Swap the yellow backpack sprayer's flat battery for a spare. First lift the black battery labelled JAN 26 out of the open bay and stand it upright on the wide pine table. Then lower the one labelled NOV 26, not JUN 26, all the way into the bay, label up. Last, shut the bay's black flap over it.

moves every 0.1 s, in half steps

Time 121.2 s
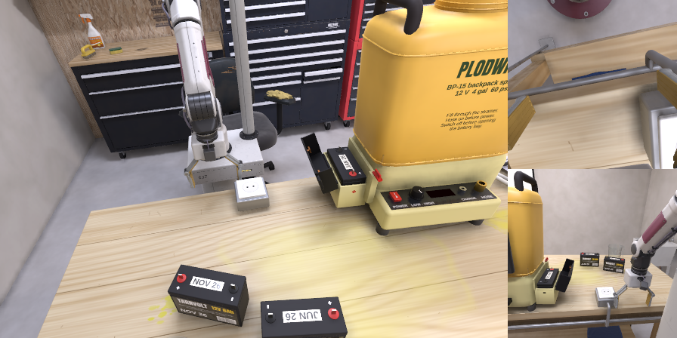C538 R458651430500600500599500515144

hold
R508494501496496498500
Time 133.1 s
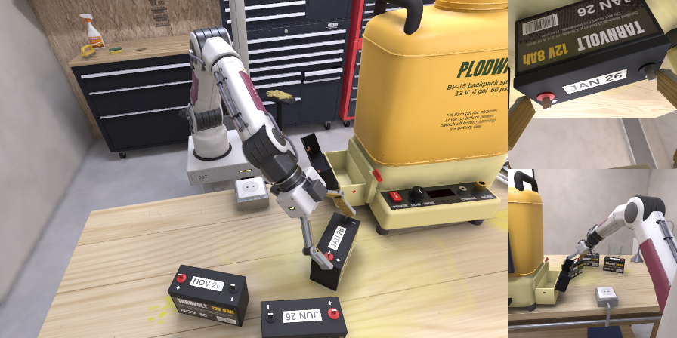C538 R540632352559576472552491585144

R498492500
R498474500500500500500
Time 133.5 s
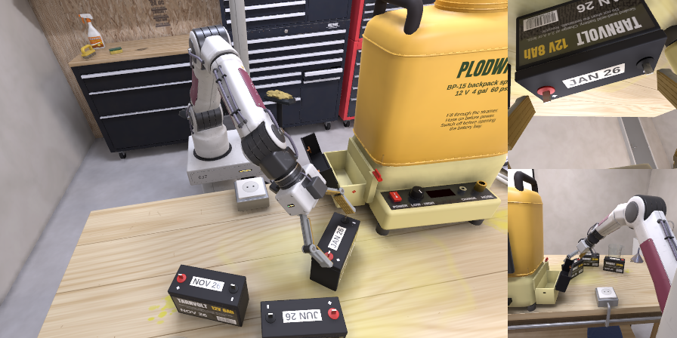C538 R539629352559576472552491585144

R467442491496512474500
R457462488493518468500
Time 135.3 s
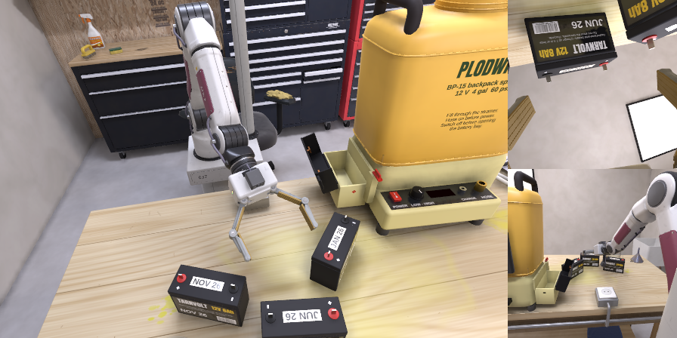C538 R505620341538544419591494540144

R451500486497528506500
R453500486499528508500
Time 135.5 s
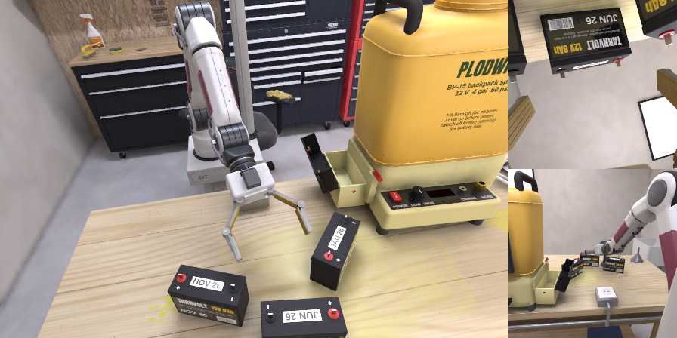C538 R501620340531544416594496533144

R451500486501528508500
R451500486503528508500
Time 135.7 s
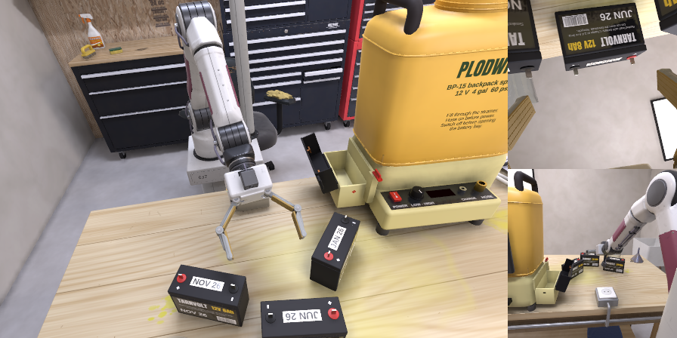C538 R498620339524544414597498526144

R451502488503526508500
R451502488505526508500
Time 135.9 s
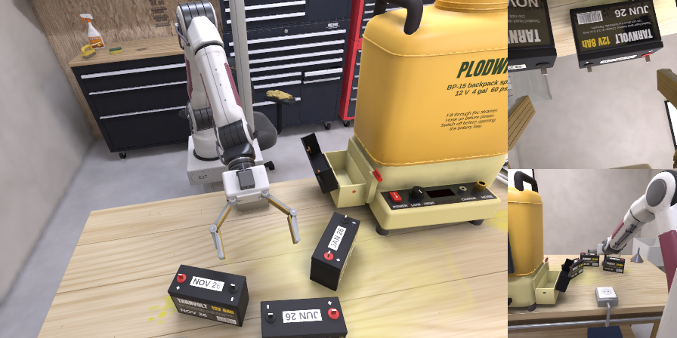C538 R493620338516546412598500518144

R451502488506526505500
R451502488508526505500
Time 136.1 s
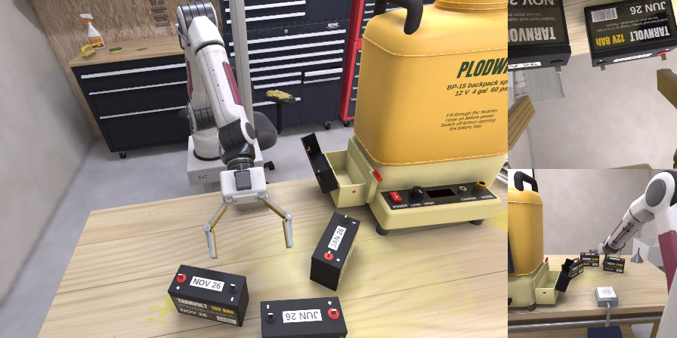C538 R489620337509547412599502511144

R451502488510526503500
R451502488512524501500
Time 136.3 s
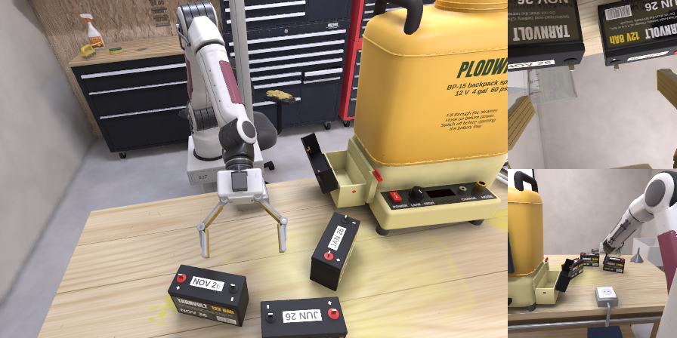C538 R485620336502550413600503504144

R453502488514524499500
R453502490514522499500
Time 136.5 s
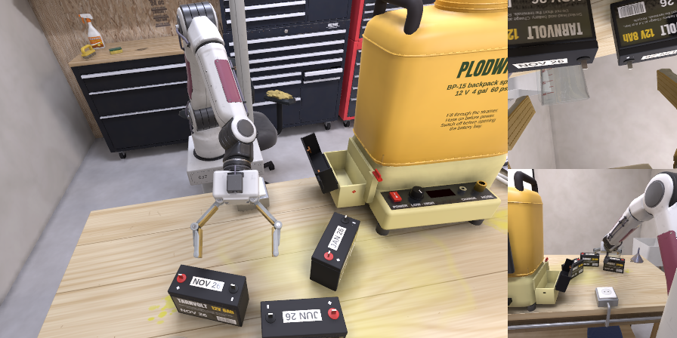C538 R481620334496553415600502497144

R453504490516522497500
R451502490518520494500
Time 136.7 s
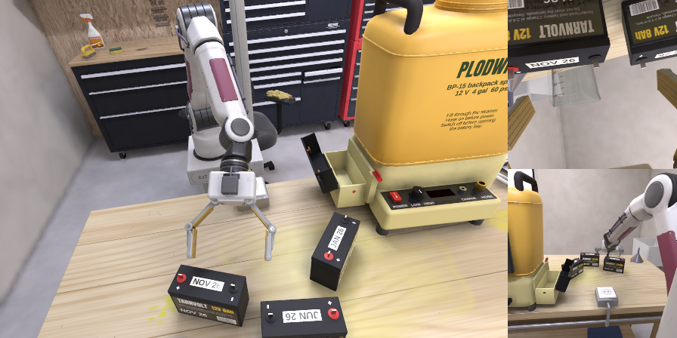C538 R478621334492556418600502491144

R453502490517520491500
R455502490517518489500
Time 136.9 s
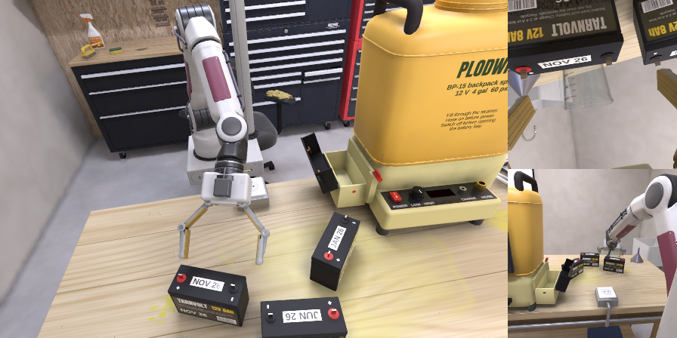C538 R474621333489559420599501487144

R455502490517516487500
R459502489517512485500
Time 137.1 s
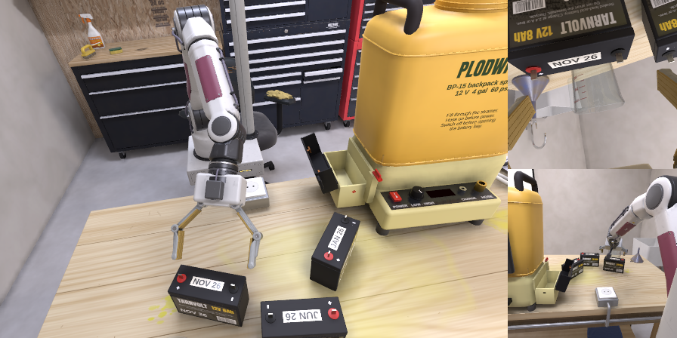C538 R470621332487565425598498481144

R467502493513508485500
R475502494509506489500
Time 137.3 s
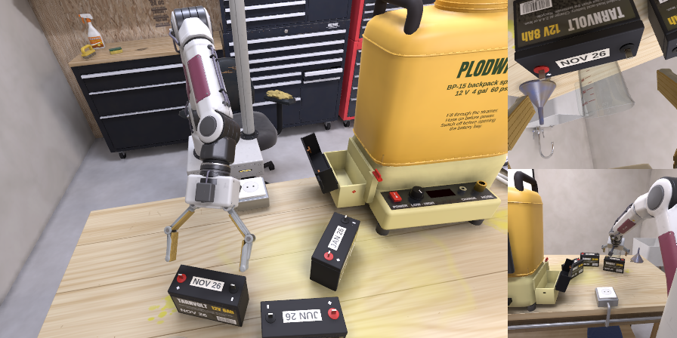C538 R467621331487568427597495478144

R486500497505504494500
hold
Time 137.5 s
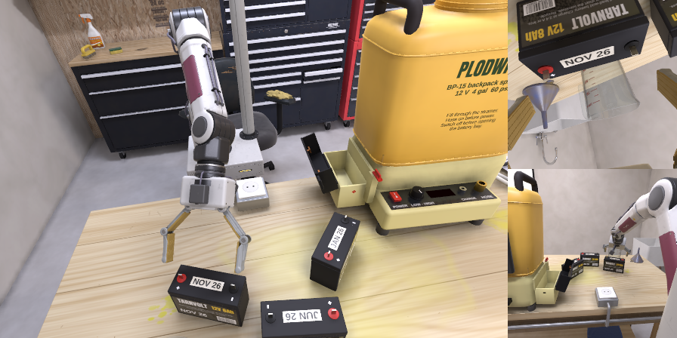C538 R465621331488570429597492477144

R498500500
hold
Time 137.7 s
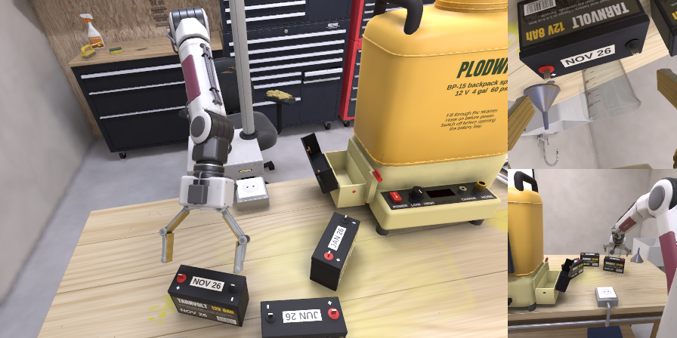C538 R465621331489570430597492476144

hold
R500502500498500500500
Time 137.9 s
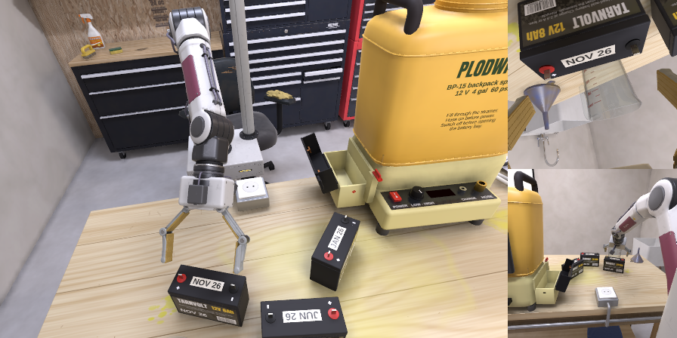C538 R465621331488570430597492476144

R500504498494500501500
R498506496490500503500
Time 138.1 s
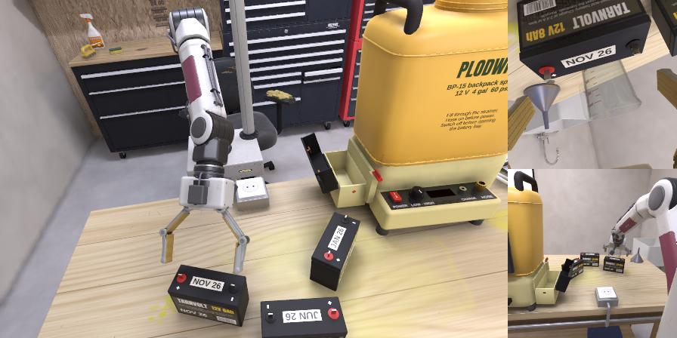C538 R465622330488569429597492476144

R498506496486500503500
R498506494484502503500
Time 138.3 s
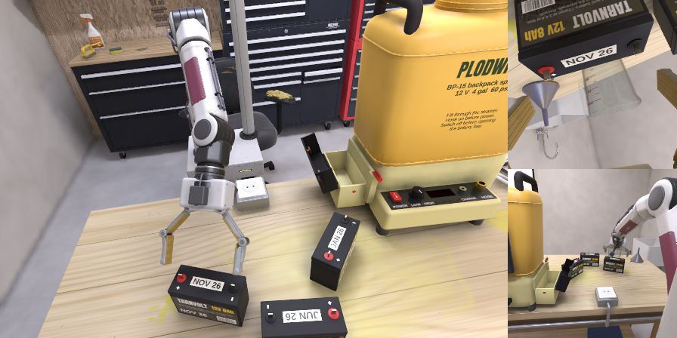C538 R464622330487566426597492476144

R500508496484502503500
R499508494484502503500
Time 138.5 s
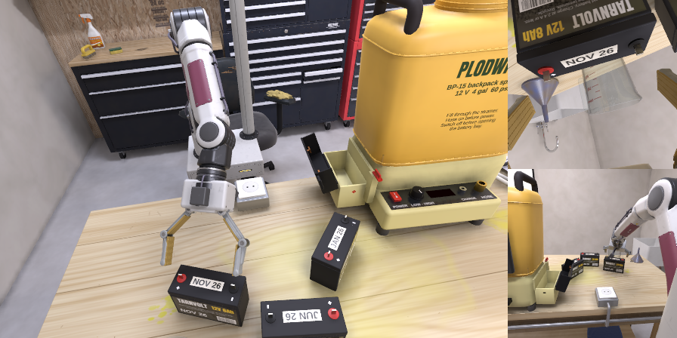C538 R464623330486563423597492476144

R500508496484500503500
R498510494484500505500
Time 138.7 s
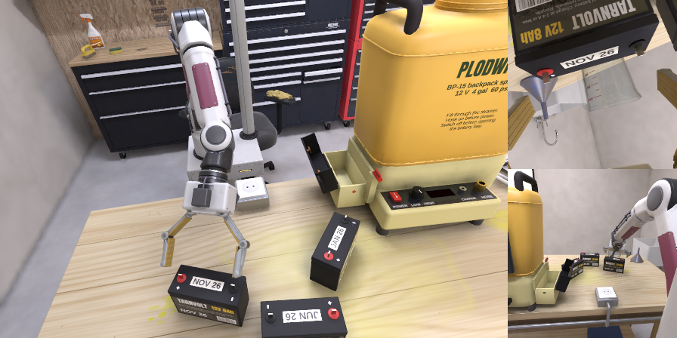C538 R464623329485559421597492476144

R498510494484500505500
R498514494482502506500
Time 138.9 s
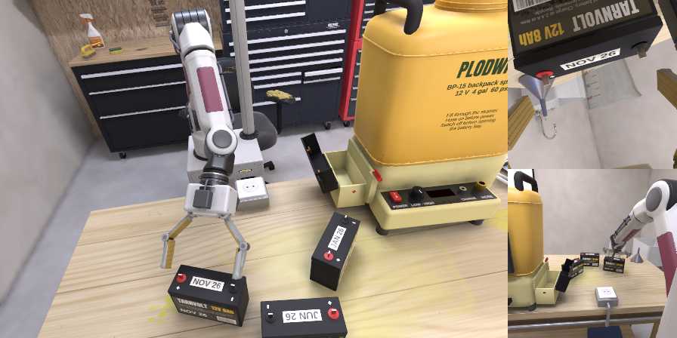C538 R464624329484555418597492476144

R498518494480502504500
R501530494482500504500
